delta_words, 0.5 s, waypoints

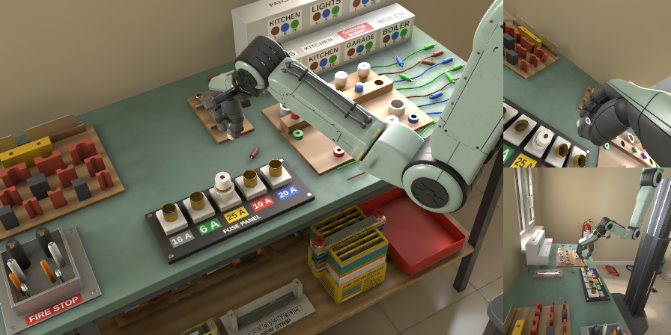R -92 799 905, 0 100 1, -45 0 89, 13, tips 19 39 148, 31 71 150, 8 72 150, -13 52 67. Base. Camera 975, -4 71 70, 100 6 0

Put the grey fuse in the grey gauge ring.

R left 123 down 15 near 100 ccw 1 close 13t501510498i499495499m500495498r500499500
